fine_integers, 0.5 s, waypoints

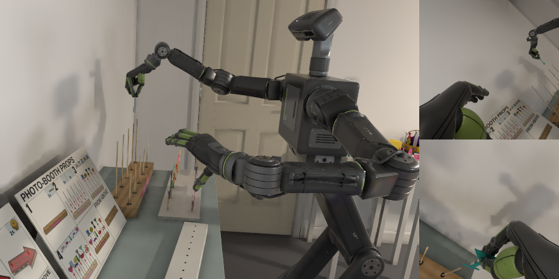R 688 -355 1152, 2 -2 -100, 100 -4 3, 0, tips 16 39 124, 25 49 125, 7 53 125, -10 43 56, -22 41 51. L 446 423 1107, 55 -56 -62, -43 44 -79, 96, tips 15 12 123, 21 -106 124, 4 -106 125, -13 -107 122, -28 -104 102. Base. Camera 452 1234 1371, -6 -97 -24, -100 5 8
68771,-35496,115229,22440,21540,72,0,1554,3910,12420,2480,4908,12535,686,5272,12494,-1000,4307,5554,-2181,4149,5103,44631,42315,110661,-9726,23725,-11564,9600,1502,1199,12308,2110,-10566,12424,397,-10620,12530,-1254,-10689,12154,-2814,-10437,10222,0,0,0

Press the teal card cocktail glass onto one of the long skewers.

68664,-35272,114042,24404,19658,-12,0,1940,5327,11888,2256,4361,12272,605,4686,12193,-1013,4337,5527,-2143,4146,5108,44620,42323,110670,-9718,23729,-11542,9600,1502,1196,12309,2112,-10564,12424,397,-10617,12531,-1256,-10692,12153,-2816,-10435,10224,5,-10,-5
